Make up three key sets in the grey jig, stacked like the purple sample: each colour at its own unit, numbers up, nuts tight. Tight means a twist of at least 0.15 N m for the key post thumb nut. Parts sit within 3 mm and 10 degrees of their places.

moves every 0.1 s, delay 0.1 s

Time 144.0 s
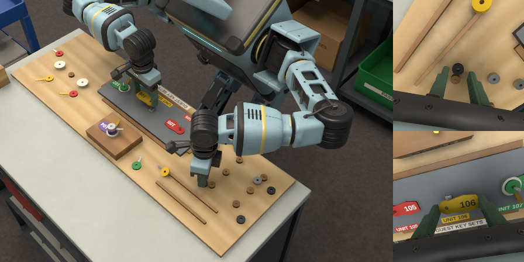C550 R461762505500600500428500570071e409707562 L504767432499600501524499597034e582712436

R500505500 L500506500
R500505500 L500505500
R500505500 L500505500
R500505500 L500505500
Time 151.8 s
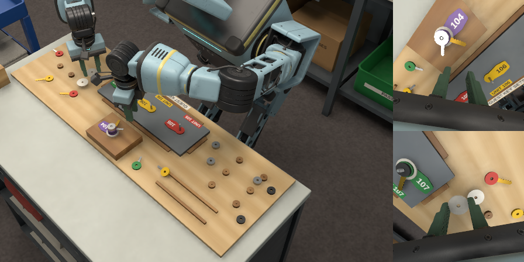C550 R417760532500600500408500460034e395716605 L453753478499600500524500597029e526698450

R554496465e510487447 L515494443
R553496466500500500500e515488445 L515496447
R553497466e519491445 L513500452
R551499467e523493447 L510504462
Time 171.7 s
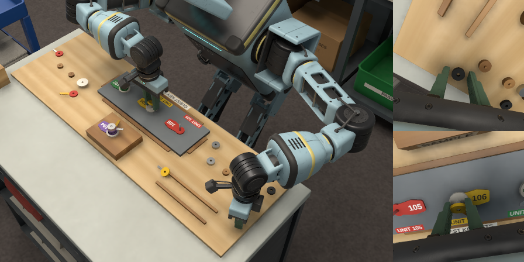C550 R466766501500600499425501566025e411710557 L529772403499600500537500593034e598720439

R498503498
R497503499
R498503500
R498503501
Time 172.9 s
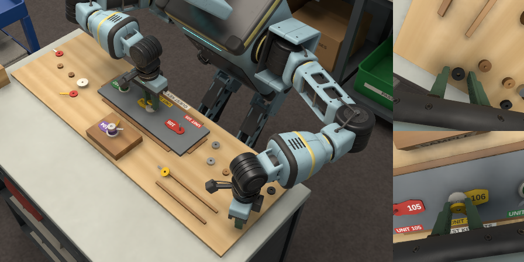C550 R465766502500600499425501566025e411710557 L529772403499600500537500593034e598720439

hold
R501504498
R500503498
R500503497
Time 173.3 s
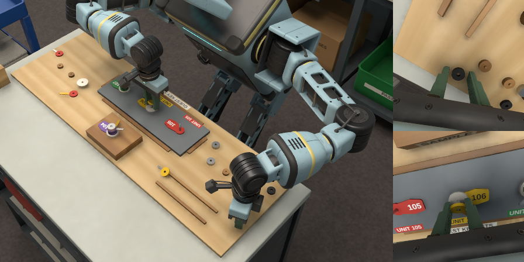C550 R466766502500600499425501566025e411710557 L529772403499600500537500593034e598720439

hold
hold
R499503497
R498503497
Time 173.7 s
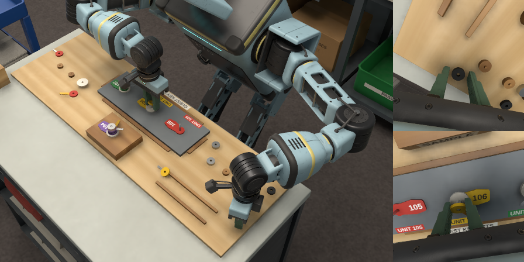C550 R466766501500600499425501566025e411710557 L529772403499600500537500593034e598720439

R498503498
R497503499
hold
R497503499
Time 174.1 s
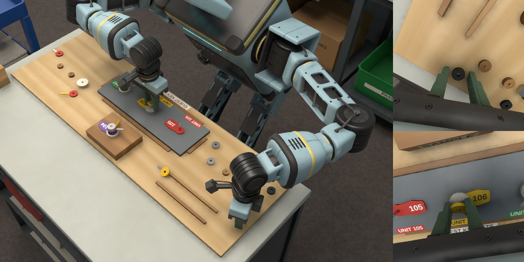C550 R466766501501600499425501566025e411710557 L529772403499600500537500593034e598720439

R497503499
R497504500
hold
R498503500
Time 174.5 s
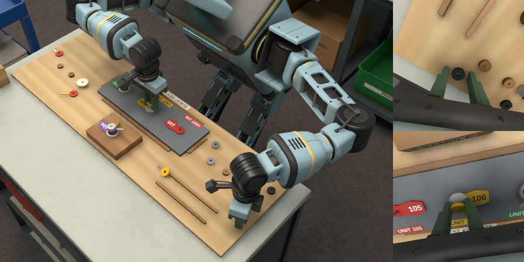C550 R465766501501600499425501566025e411710557 L529772403499600500537500593034e598720439

hold
R499503499
hold
hold
R499503500
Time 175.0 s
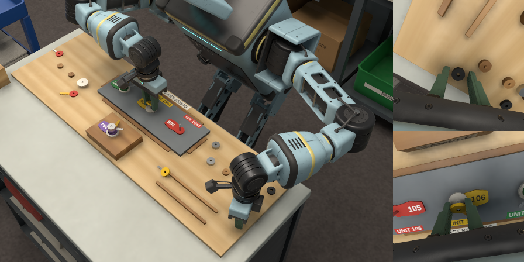C550 R465766501501600499425501566025e411710557 L529772403499600500537500593034e598720439

R500503501
hold
R500503501
R501503501
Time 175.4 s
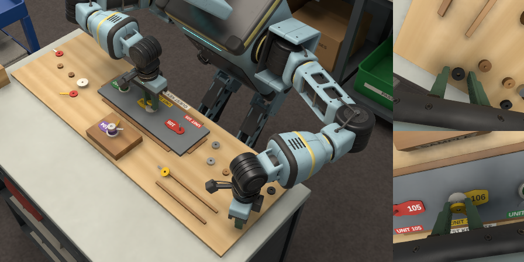C550 R465766501501600499425501566025e411710557 L529772403499600500537500593034e598720439

R501504501
R501503501
R501503500
R501503498
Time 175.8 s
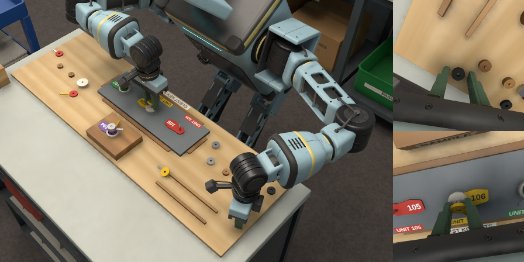C550 R466766502500600499425501566025e411710557 L529772403499600500537500593034e598720439

hold
R500503498
R499503497
R499503498
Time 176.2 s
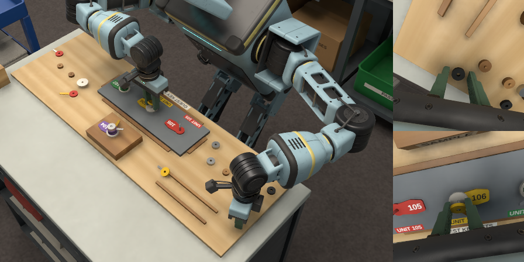C550 R466766501500600499425501566025e411710557 L529772403499600500537500593034e598720439

R499503499
R499503500
R499503499500502500500
R499503499
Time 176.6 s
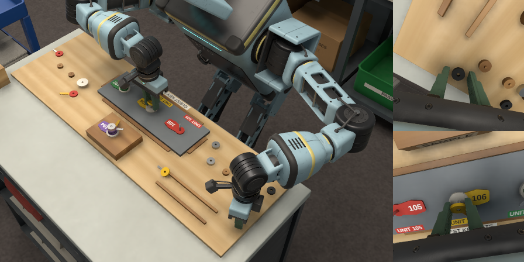C550 R466766501501600499425501566025e411710557 L529772403499600500537500593034e598720439

R499504500500499500500
R499503499500496501500
R500503499
R500503500500500500500
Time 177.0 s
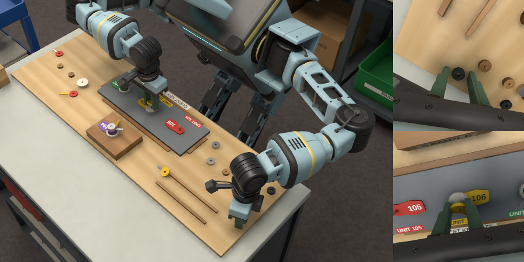C550 R465766501501600499424501565025e411710557 L529772403499600500537500593034e598720439

R500503500499503500500
R500503499499503500500
R500503499500501500500
R500503499500497500500
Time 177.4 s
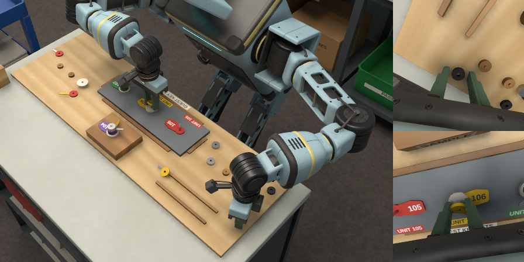C550 R465766501500600499426501567025e411710557 L529772403499600500537500593034e598720439

hold
hold
R500503498500502500500
R500503498500504500500
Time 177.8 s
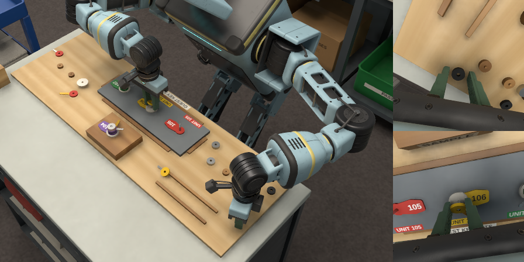C550 R466766501501600499424501565025e411710557 L529772403499600500537500593034e598720439

R500503499500502500500
R500503499500498501500
R500503498500496501500
R499503498
